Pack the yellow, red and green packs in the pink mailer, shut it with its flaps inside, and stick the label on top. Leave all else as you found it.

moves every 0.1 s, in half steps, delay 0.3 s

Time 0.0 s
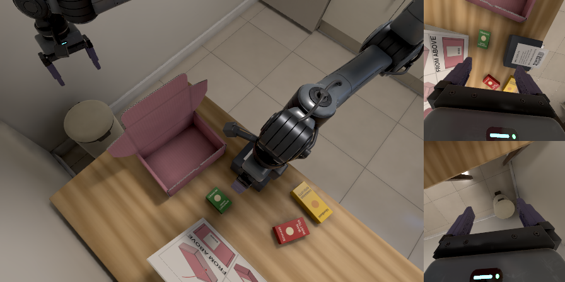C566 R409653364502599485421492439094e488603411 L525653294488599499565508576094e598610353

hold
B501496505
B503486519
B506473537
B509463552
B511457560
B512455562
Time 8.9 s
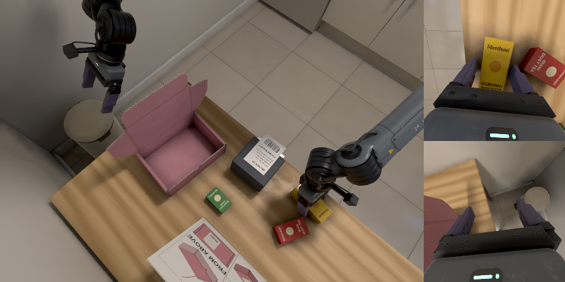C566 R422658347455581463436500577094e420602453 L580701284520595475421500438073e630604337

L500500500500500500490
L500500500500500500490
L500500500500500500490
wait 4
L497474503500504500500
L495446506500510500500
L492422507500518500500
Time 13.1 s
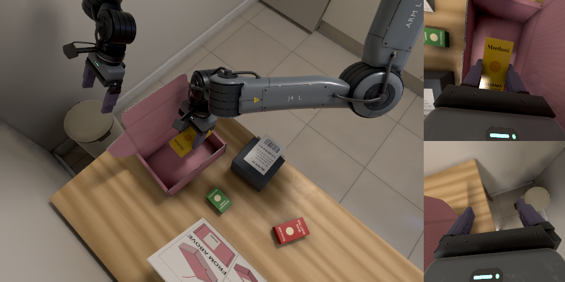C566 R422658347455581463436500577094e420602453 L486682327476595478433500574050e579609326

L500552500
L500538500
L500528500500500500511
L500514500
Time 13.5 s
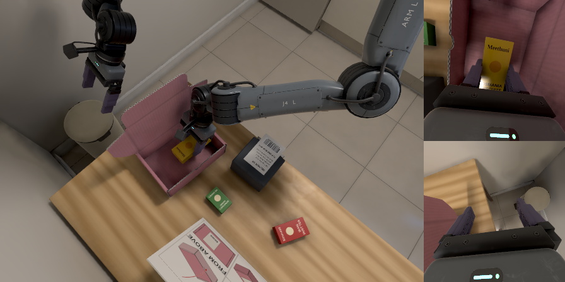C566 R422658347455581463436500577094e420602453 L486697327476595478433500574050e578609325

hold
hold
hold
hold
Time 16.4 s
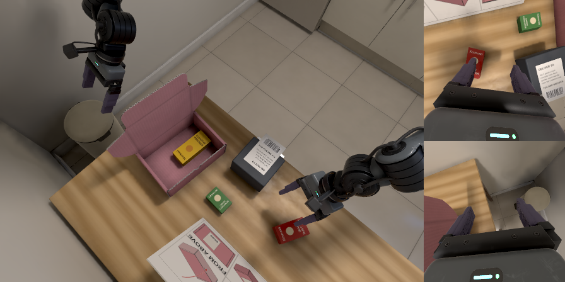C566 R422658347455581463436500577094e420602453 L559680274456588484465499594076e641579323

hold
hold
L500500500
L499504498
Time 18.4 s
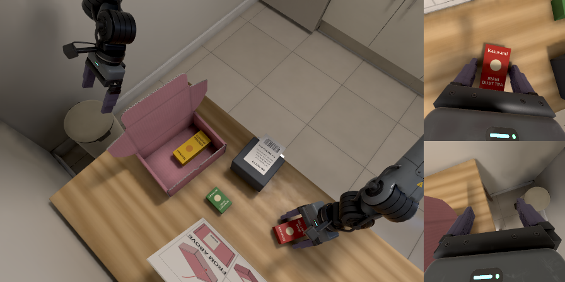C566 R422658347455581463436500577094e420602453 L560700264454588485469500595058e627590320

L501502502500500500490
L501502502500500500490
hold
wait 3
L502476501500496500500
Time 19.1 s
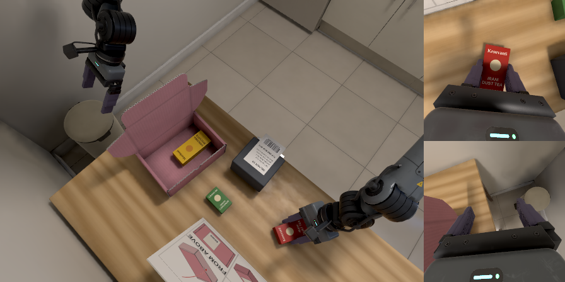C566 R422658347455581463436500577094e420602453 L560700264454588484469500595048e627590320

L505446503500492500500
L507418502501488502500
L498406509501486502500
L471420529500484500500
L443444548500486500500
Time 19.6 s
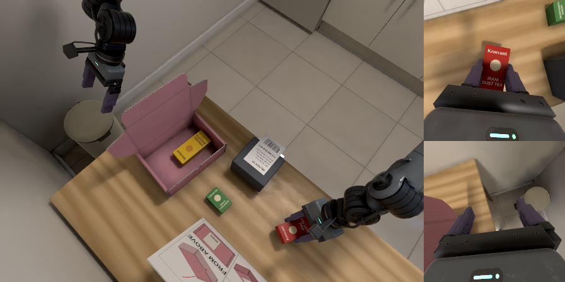C566 R422658347455581463436500577094e420602453 L561687265455587481462500592048e635584321

L425472562501488502500
L419492566500490500500
L417500566500492500500
L419500564500492500500
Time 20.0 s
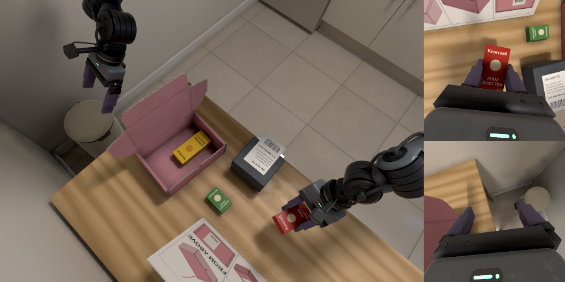C566 R422658347455581463436500577094e420602453 L551677274457587477453500588048e639581323

L419500564500492500500
L419500566500490500500
L420500568500490500500
L420500568500492500500
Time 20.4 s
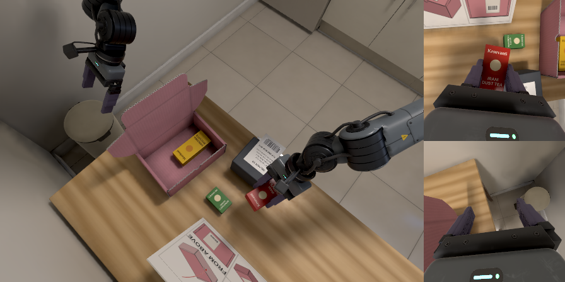C566 R422658347455581463436500577094e420602453 L533677289459587474448500585048e632589323

L419500564500492500500
L417500564500492500500
L417500566500492500500
L419500566501490502500
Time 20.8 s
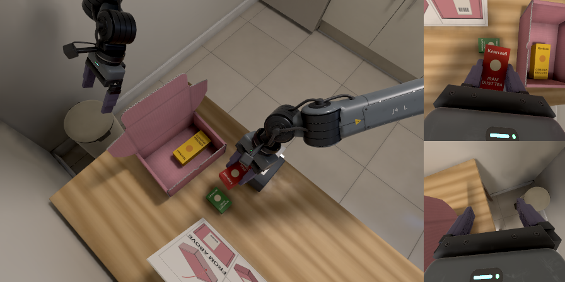C566 R422658347455581463436500577094e420602453 L515677303461588472442500581048e620600324

L421500565500492500500
L423500565500492500500
L434498553500492500500
L453498539
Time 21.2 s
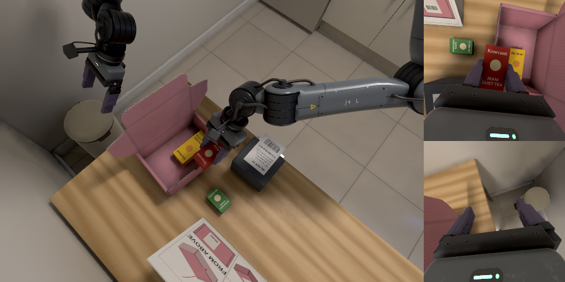C566 R422658347455581463436500577094e420602453 L497677318463588469436500577048e604609328

L477500519500498500500
hold
hold
hold
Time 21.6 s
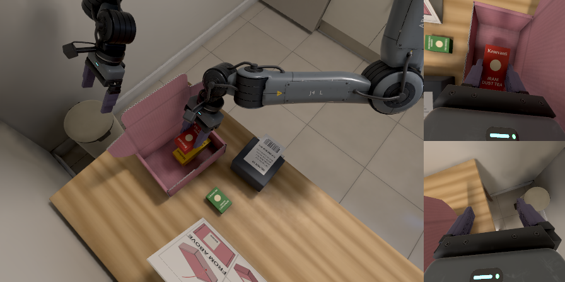C566 R422658347455581463436500577094e420602453 L486677327464588468433500575048e592613330

L499520498
L499542498
L500552500
L501554502
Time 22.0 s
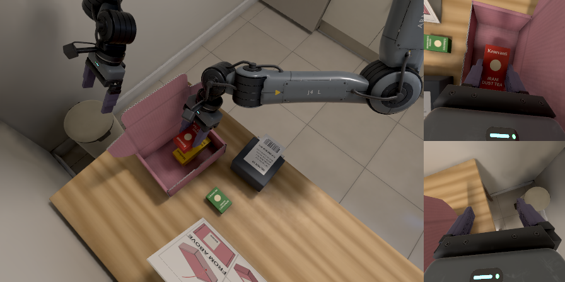C566 R422658347455581463436500577094e420602453 L486680327464588468433500574048e592612330

L501544502e490504503
L500530500500500500511e495504506
L500516500
L500504500
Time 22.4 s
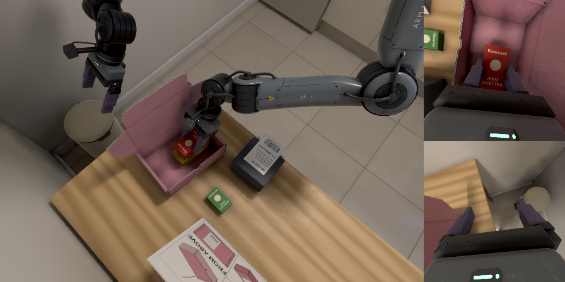C566 R422658347455581463436500577094e420602453 L486691327464588468433500574048e589612329

hold
hold
hold
hold
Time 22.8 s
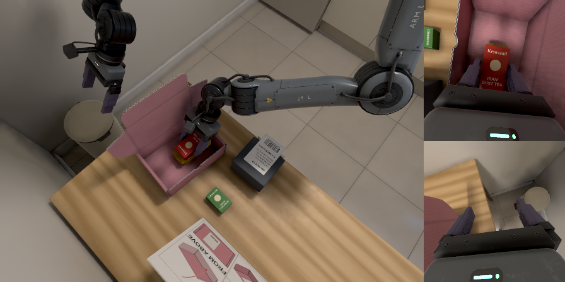C566 R422658347455581463436500577094e420602453 L486692327464588468433500574059e589612329

hold
L504476505
L512450507501500502535
L537438499
L562438492498498501500
L583458484
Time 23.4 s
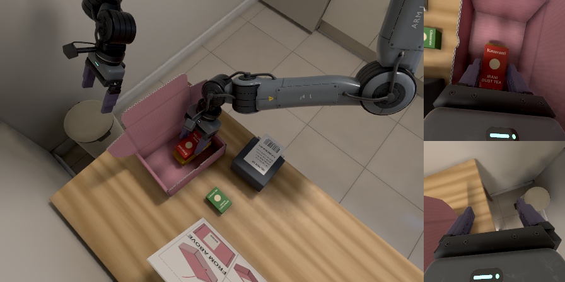C566 R422658347455581463436500577094e420602453 L488684328463587468433499574059e592612329

L595484476500498500500e591470492
L595498461e590462494
L584502446500498500500
L552508424
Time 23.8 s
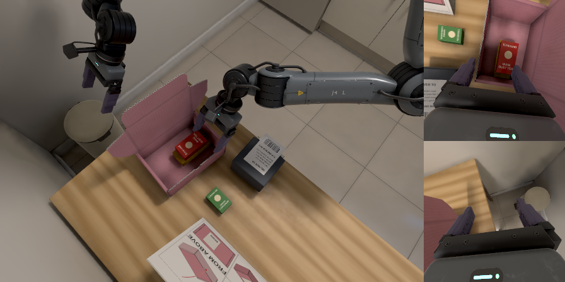C566 R422658347455581463436500577094e420602453 L507677323464587467432500573094e610606327

L518518407498498501500
L493522400
L482522403500498500500
L483518422
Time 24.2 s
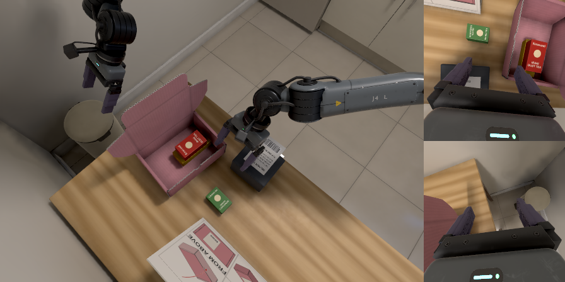C566 R422658347455581463436500577094e420602453 L516679308464587466431500573094e620599324

L487512443
L493508471
L497502490
hold
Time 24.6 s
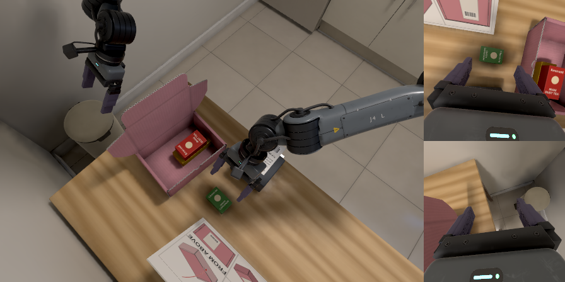C566 R422658347455581463436500577094e419602453 L513683290464587465431500572094e613599321

hold
L494522495
L488546489500498500500
L486554488
L486554488
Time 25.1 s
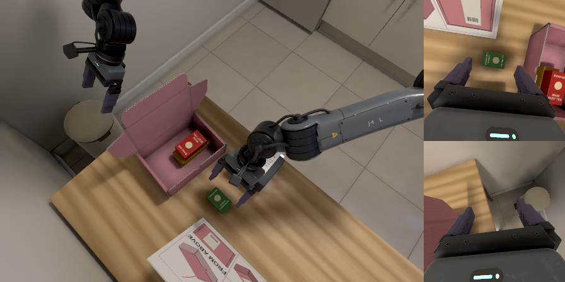C566 R422658347455581463436500577094e420602453 L512685289464587466431500572094e612600321

L490548488
L491540490
L494524495
hold
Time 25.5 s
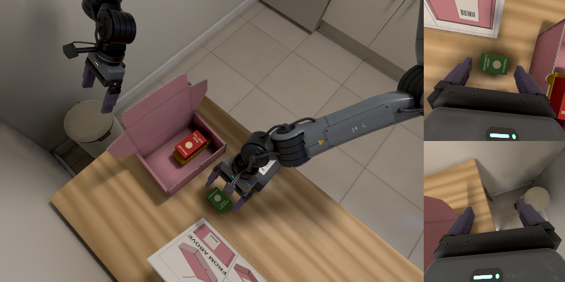C566 R422658347455581463436500577094e420602453 L509696287465587465430500571094e604604322

hold
L502500499500500500460
L502500499500500500460
L500500500500500500460
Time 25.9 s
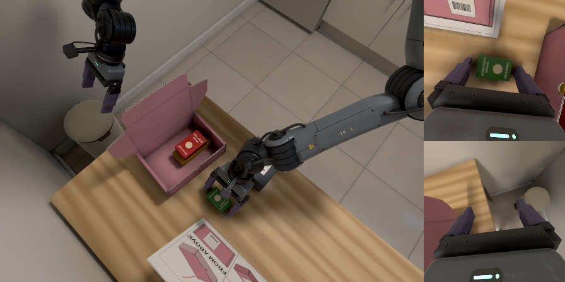C566 R422658347455581463436500577094e420602453 L508700286465587465430500571094e602605322

hold
L500500500500500500460
L500500500500500500460
L500500500500500500490
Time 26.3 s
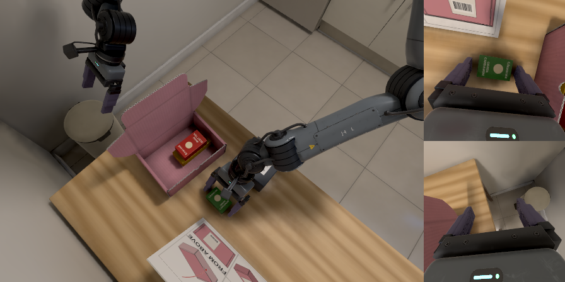C566 R422658347455581463436500577094e420602453 L508700286464587465430500571071e602605322

L500500500500500500490
L500500500500500500490
L500500500500500500490
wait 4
L502476501
L503450503
L504426505500502500500
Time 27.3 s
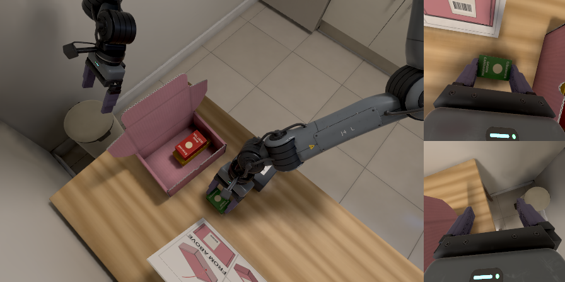C566 R422658347455581463436500577094e420602453 L508700286465587465430500571067e602605322

L495412512
L471420523500502500500
L444440536500502500500
L422466546500502500500
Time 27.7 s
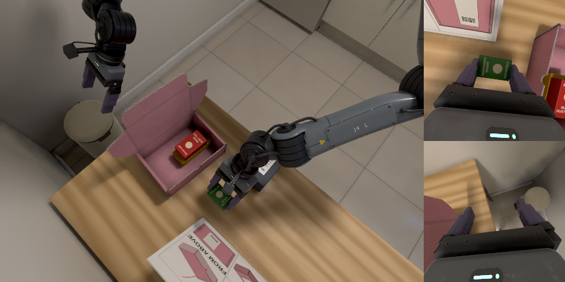C566 R422658347455581463436500577094e420602453 L508683288464587465431500572067e609600320

L412486549500502500500
L412498547500502500500
L412500547500504500500
L414500547e422520519
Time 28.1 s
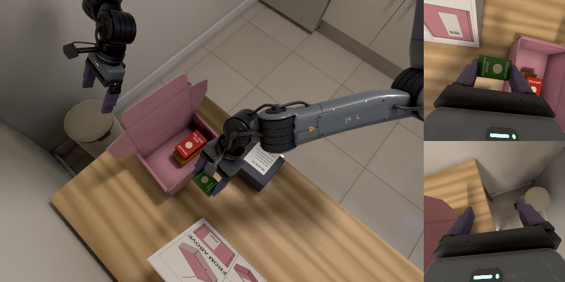C566 R422658347455581463436500577094e420602453 L491676298463587466432500573067e598603320

L416500546500502500500
L430500540
L452498527
L477500513
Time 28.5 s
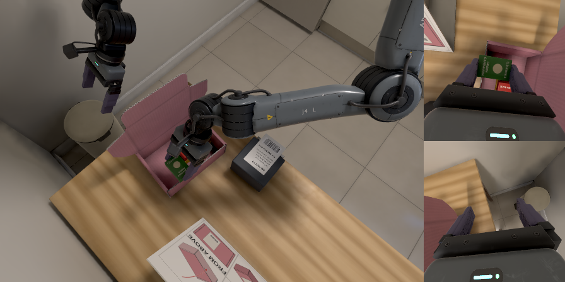C566 R422658347455581463436500577094e420602453 L474677307463587467433500575067e580607323

hold
L500500500
hold
L500502500
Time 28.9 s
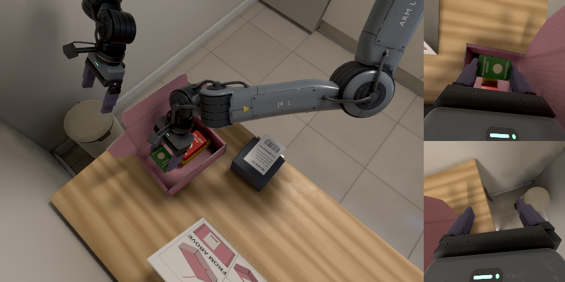C566 R422658347455581463436500577094e420602453 L468677310463587467434500575067e574608325

L500518500
L499538498
L500560500
L500574500
L502568501
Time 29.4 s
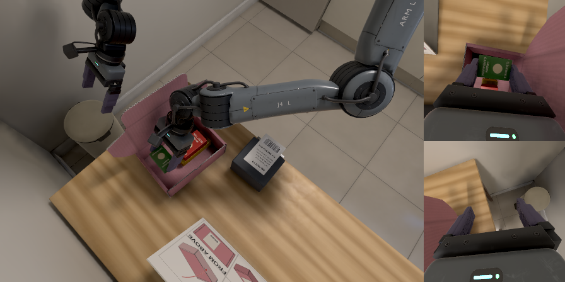C566 R422658347455581463436500577094e420602453 L468680310463587467433500575067e573607325

L502554501
L502540501
L503526503500500500512
L503514503
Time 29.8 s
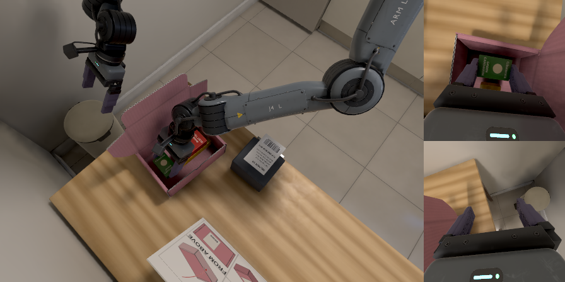C566 R422658347455581463436500577094e420602453 L468694310463587467434500575067e569608327

hold
hold
hold
hold
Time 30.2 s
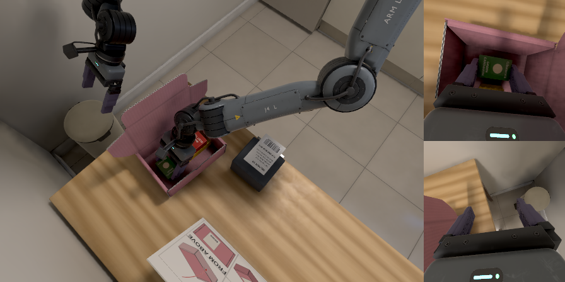C566 R422658347455581463436500577094e420602453 L468699311463587467434500575076e568609328

R503484482493492496460 L502476501501504502500
R504468463485482492460 L506450505501506502500
R506458450482478489460e533524511 L509426503501510502500e542494479
R509452445480476487500e533528499 L514414504499514502460
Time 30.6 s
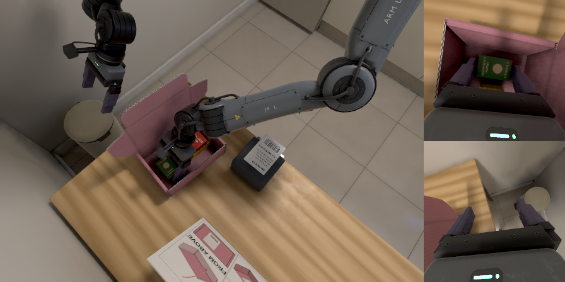C566 R422656345459581458433505574094e420602454 L468695311462586468435500576079e569608327

R513446438480474487460e525526480 L529418493499522502460
R515442431481474485460e512522457 L542430479499530504460
R523438422484476482500e500520429 L553446468500534506460
R530440418491478478500 L556460464500534506471
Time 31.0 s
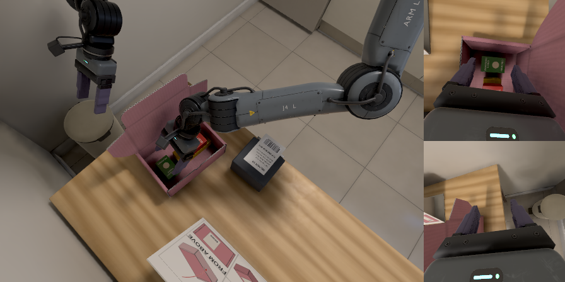C566 R424646334473577442423519561054e427608453 L472680312457586471443499582074e580606322

R540448417501480475500 L559466466500534506500
R549456421512484476500e473478360 L558466464500534506500
R556470429520490477500e458448360 L558468464500536506500
R557486439527496479500e459432368 L556468464500536506500
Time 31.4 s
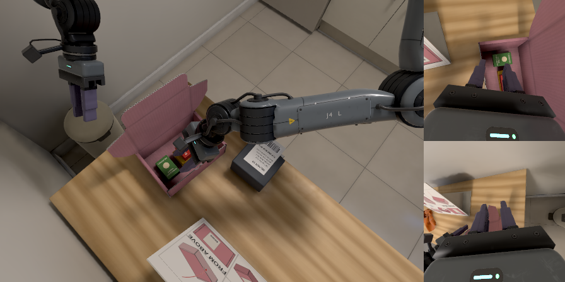C566 R432633314499576435419538544028e426611432 L486669304446583485469498595032e597598314

R560502451533502484500e467424376 L559468466502534506500
R565516460534504488500e475412387 L561466465502534506500
R566530470536508494500e489414395 L561466465500534506500
R567542478535510498500e512426398 L559468466500534506500
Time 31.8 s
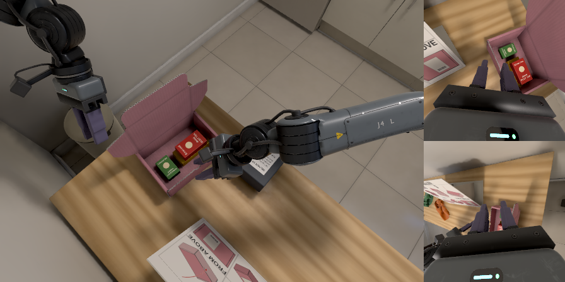C566 R446631301512587452423539551028e418597403 L499661296440580500496497600030e611588310

R571556485530512504500e531444409 L561468465500536506500
R571568492526512511500e548458417 L561468465500536506500
R568576496519512515500e554468428 L561468467499534504500
R563578502512512519500e556476437 L561470467499532504500
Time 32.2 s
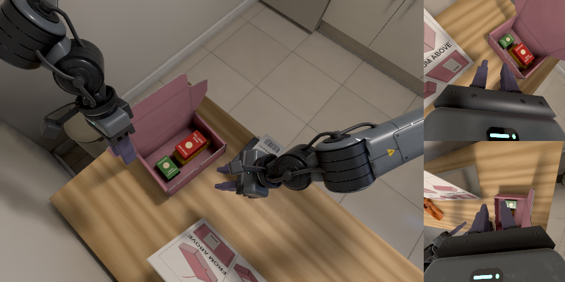C566 R461642297508596474428524565028e420581381 L512654288438577516523498597030e619578308

R559582508506510521500e561484444 L552472472500530506500
R555584509501508523500e563500458 L540478480501524504500
R552584512493506525500e571524471 L520488490
R548580515491504526500 L505498496500504500500
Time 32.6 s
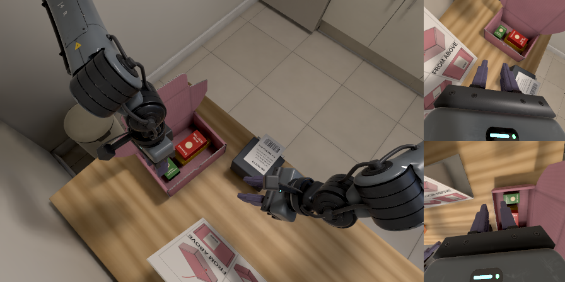C566 R473657297494598482431509572028e432576366 L524648282440575528543500590030e622571305

R540568515492502521500
R528548508492502517500
R514524504495502510500
hold
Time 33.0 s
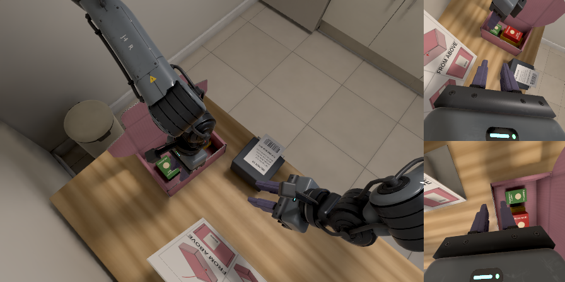C566 R483674300476594477433501574028e448582361 L526646280441574532548500588030e621569304

hold
hold
R497518497499498498500
R491536492
